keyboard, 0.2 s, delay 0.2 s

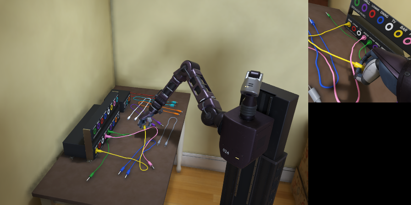R -45 988 1466, 0 98 -20, -100 0 -3, 1, tips 15 31 89, 15 50 91, 6 38 53, -8 36 47, -18 35 43. Base. Camera 1054, 1 48 88, 100 -1 0

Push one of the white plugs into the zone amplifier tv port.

> d9 f2 w10 q8 x1
